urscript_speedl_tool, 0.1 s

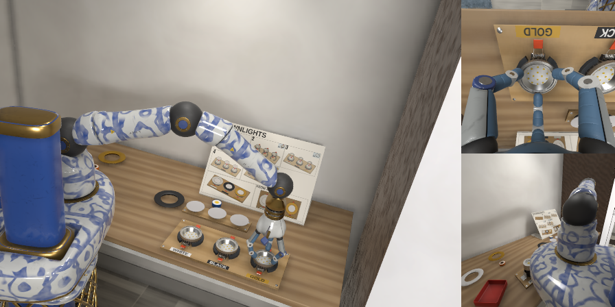R 221 854 1023, 0 100 0, -66 0 75, 53, tips 0 -35 146, 30 17 146, -30 17 146. Base. Camera 899, 6 45 89, 99 -13 0

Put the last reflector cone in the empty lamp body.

speedl(in_tool([0.000, 0.000, 0.000, 0.00, 0.00, 0.00]), a=5)
rq_move(152)
set_thumb([0.000, 0.000, 0.000])
set_index([0.000, 0.000, 0.000])
set_middle([0.000, 0.000, 0.000])
set_base([0.000, 0.000, 0.00])
